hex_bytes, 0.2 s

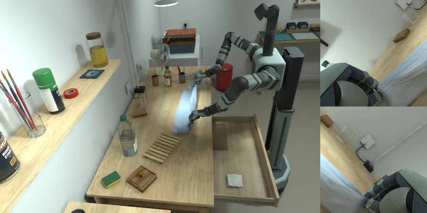R 217 979 1831, -43 90 8, -89 -44 15, 0, tips 12 40 102, 18 48 106, 2 47 105, -10 42 102. L 124 980 1296, -42 90 7, 89 43 -16, 0, tips 13 -41 101, 18 -51 105, 3 -48 105, -10 -44 102. Base. Camera 1858, -6 54 84, 99 10 0

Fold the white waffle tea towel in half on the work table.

80C6D489B7CB803805FFF80080080080080080080080080080080080080793089E82180A816FF4800800800800800800800800800800800800800800800
